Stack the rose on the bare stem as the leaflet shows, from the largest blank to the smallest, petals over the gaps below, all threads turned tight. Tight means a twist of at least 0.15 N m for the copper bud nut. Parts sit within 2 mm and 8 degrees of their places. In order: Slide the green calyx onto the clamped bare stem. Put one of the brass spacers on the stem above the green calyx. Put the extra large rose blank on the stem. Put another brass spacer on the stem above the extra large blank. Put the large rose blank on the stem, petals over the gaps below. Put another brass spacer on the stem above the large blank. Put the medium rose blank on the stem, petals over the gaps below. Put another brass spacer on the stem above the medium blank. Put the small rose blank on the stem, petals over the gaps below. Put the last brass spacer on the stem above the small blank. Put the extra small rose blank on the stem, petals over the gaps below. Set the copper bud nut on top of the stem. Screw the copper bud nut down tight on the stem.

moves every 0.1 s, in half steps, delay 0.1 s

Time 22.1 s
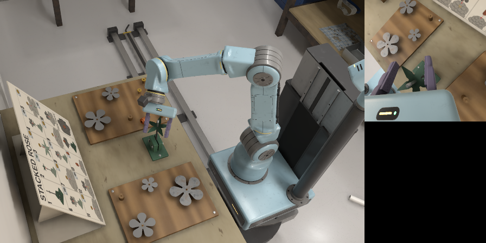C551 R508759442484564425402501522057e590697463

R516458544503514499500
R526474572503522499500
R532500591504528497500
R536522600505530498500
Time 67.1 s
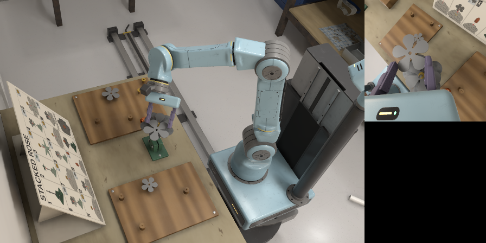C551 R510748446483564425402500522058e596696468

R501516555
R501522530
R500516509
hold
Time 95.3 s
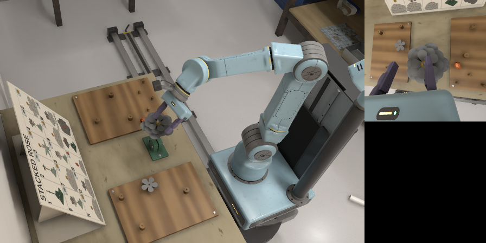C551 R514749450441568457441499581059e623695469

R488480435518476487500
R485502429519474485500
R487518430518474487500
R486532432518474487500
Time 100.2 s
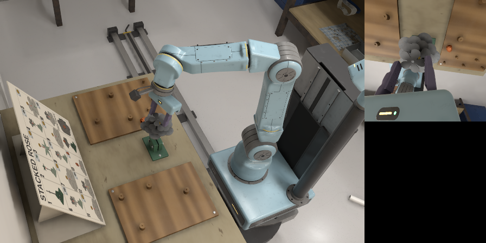C551 R512750454480596481431500572051e603695466

hold
hold
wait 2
R500502500
R500504500
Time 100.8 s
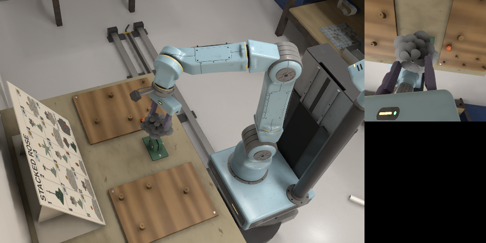C551 R513752455480596481431500573051e603695466

R500508500
R500514500
R500516500
R500510500
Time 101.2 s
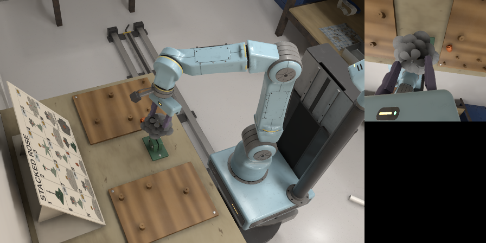C551 R513754455480596481431500573051e603695466

hold
hold
R500502500500500500510
R497502501500500500508
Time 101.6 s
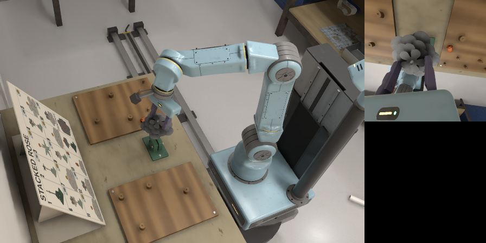C551 R513755455480596481431500573051e603695466

R497500501
hold
R500496500
R500492500
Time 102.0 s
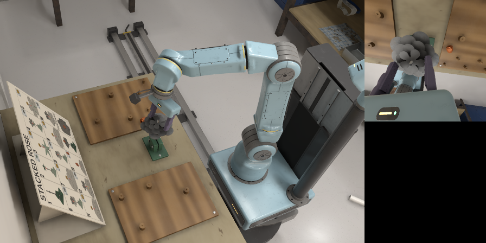C551 R512755455480596481431500573059e603695466

R503488506503490499500
R510482516505472496500
R510484523508456493500
R508490524511444492500
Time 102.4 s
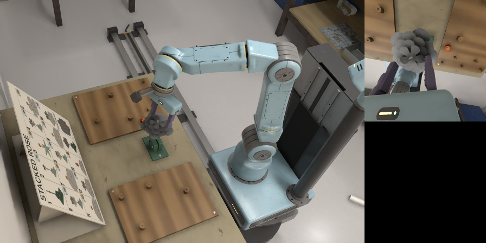C551 R513752457483597481425500566059e603695466

R504498522513440493500
R501500523514440494500
R498504526515438497500
R494510524515438497500
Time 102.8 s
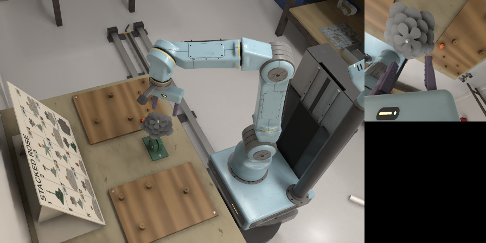C551 R515751462496599486404500528059e598696466

R493512521516438499500
R493514519515438501500
R493514519514438503500
R493518519513438505500
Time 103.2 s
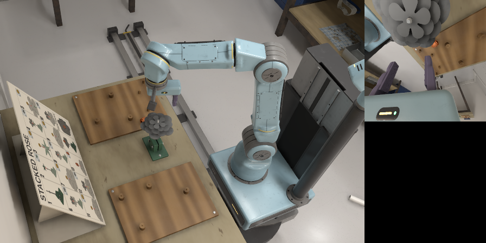C551 R513753467500600497402500481059e594696466

R492518516514438507500
R491518513513438509500
R492518512511438510500
R492518512510440512500
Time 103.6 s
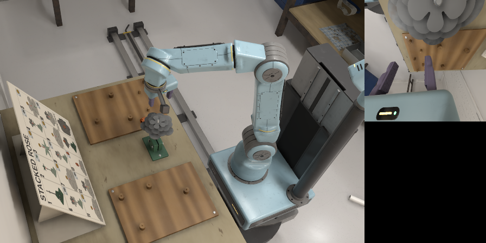C551 R511757470495600507421500439059e595696466

R491520509509440514500
R490522506509438514500
R492520507506438514500
R493520505503438515500
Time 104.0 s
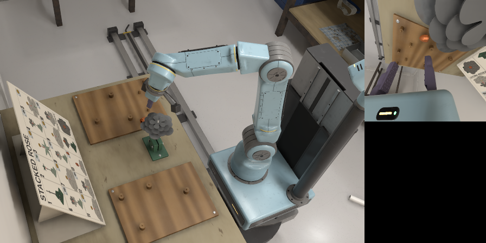C551 R509762472482598509457500410059e598695466

R494522503502440514500
R495522502501440516500
R495520502499440515500
R496518500497440514500
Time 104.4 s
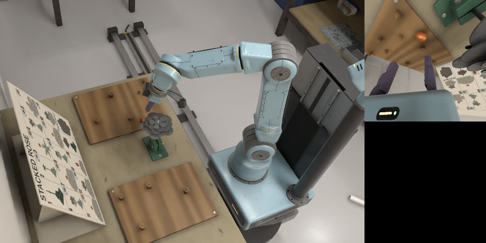C551 R508766473469595499502500400059e601695467

R496520498494442515500
R497518496493446514500
R497518496494446512500
R499518497492446512500
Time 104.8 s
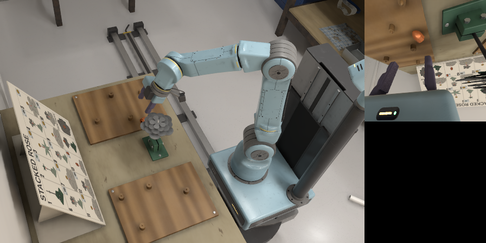C551 R507771473463591481543499410059e600695468

R501518498492446512500
R501524498493456510500
R501530498495470506500
R501524498496484503500e482506513
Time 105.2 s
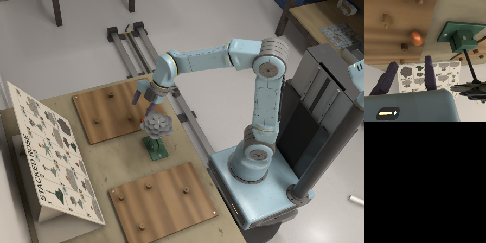C551 R507775472466587463574500432059e594696470

Re494502511
hold
hold
R500516500500502500473
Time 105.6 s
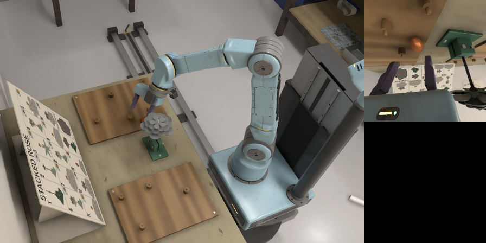C551 R507778472468586460578500438059e592697472

R500530500500504500500
R499532502
R502526501
R500524500
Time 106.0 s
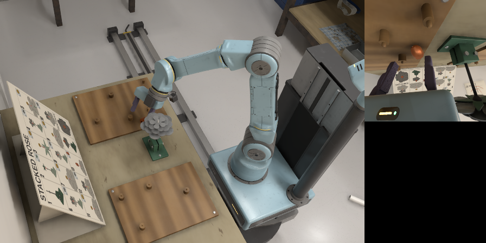C551 R507783472467586460577500436059e590697473

R500520500
R499512502
R496504503
hold
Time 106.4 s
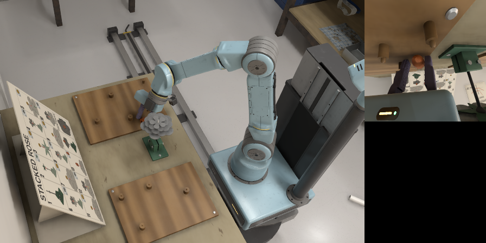C551 R507787472468586460577500436032e588698474

hold
hold
hold
R500500500500500500482
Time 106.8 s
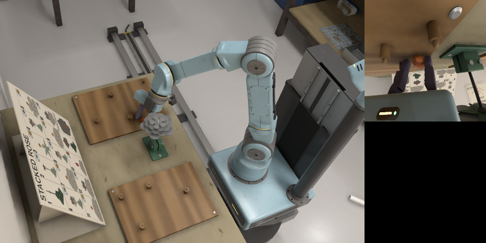C551 R507787473467586460577500436032e587698474

hold
hold
hold
hold
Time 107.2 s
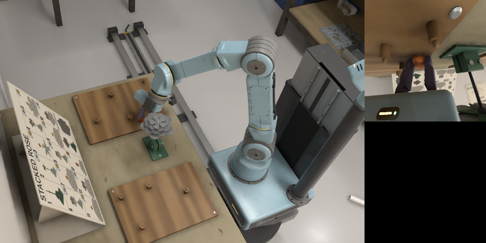C551 R507787473467586460577500436022e587698474

hold
R500496500
R500488500
R500464500
R500434500
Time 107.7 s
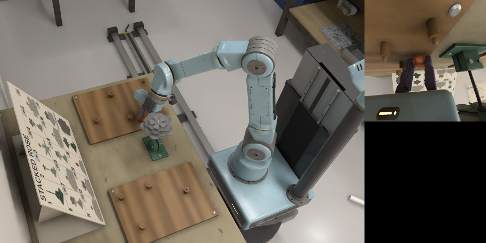C551 R507786473468586460577500436022e588698473

R502416501503504499500
R502422501507512495500
R501440498510524489500
R501466498515538483500
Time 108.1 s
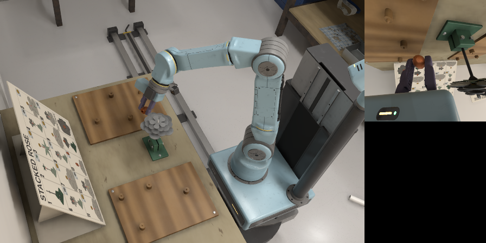C551 R507771473467587464574500433022e596696471

R502480501518546478500
R504482502517548475500
R506482501516548474500
R507482499514550473500
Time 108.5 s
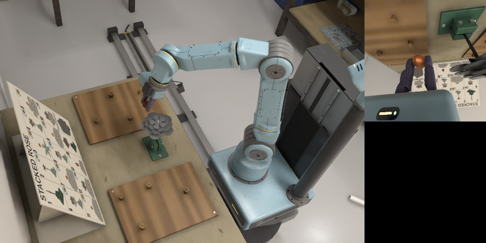C551 R507765473473595484550499413022e599695468

R506482497510550472500
R507482495507548470500
R508482493504548471500
R508482493501548471500
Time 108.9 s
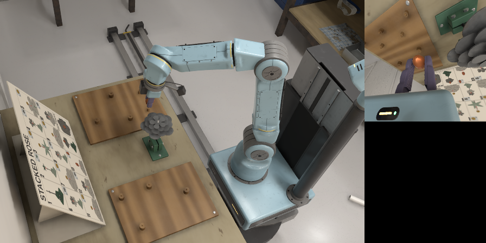C551 R509760472490599498515500401022e594696468

R507482490498548470500
R508482488496548469500
R509482487493548470500
R509482487490548472500
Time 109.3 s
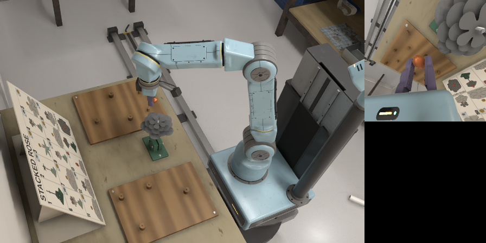C551 R511756470511599497478500402022e586698467

R507482486489548474500
R506482483486548475500
R507482481483548476500
R506484480481546476500
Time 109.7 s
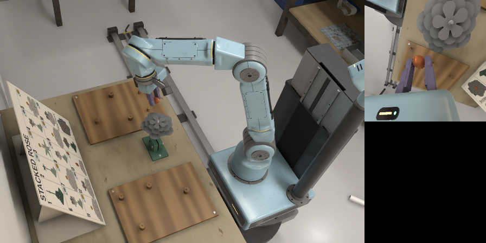C551 R513752467527594481444499417022e580700468

R506484480479546480500
R504484479478548482500
R505482478475548483500
R505484478474546484500
